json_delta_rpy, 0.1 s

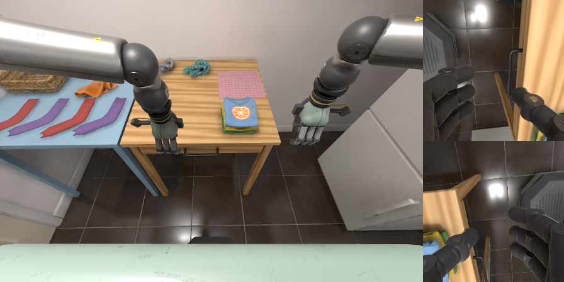R 485 -293 979, 0 0 -100, -100 1 0, 34, tips 0 -26 145, 23 25 147, 0 25 146, -23 25 147. L 474 134 952, 12 -1 -99, 99 -8 12, 41, tips 0 31 145, 23 -29 146, 0 -28 147, -23 -29 147. Base. Head 0 54. Camera 127 -1 1444, 58 0 -82, 0 -100 0

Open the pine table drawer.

{"left": {"position": {"x": 2.8, "y": -5.4, "z": -11.2}, "rotation": {"roll": -0.3, "pitch": -2.4, "yaw": -1.9}, "grip": 0.25, "thumb": {"thumb_x": 0.0, "thumb_y": -2.6, "thumb_z": 0.0}, "index": {"index_x": 0.0, "index_y": 2.5, "index_z": 0.0}, "ring": {"ring_x": 0.0, "ring_y": 1.7, "ring_z": 0.0}}}
